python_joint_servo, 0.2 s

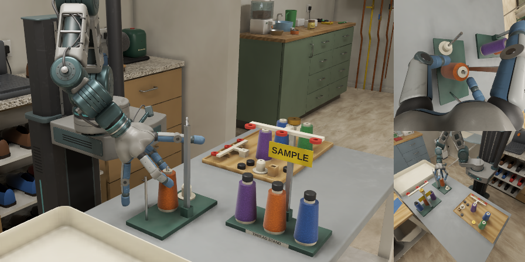R joints 58 -5 13 140 -45 26 13, 456 -193 914, 46 45 -77, 70 -71 0, 60, tips 0 -40 157, 122 0 140, 0 39 157, -122 0 140. Torso joints 574. Base. Camera 1130 -1015 1398, -55 77 -33, 81 58 1
arm.servo_j([1.019, -0.084, 0.224, 2.437, -0.780, 0.448, 0.220])
arm.gripper.move(0.060)
arm.move_thumb(0.000, -0.040, 0.157)
arm.move_index(0.122, 0.000, 0.140)
arm.move_middle(0.000, 0.039, 0.157)
arm.move_ring(-0.122, 0.000, 0.140)
torso.move(0.574)
base.move(0.000, 0.000, 0.000)

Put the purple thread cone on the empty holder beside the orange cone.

arm.move_index(0.124, 0.000, 0.139)
arm.move_middle(0.000, 0.040, 0.157)
arm.move_ring(-0.123, 0.000, 0.139)
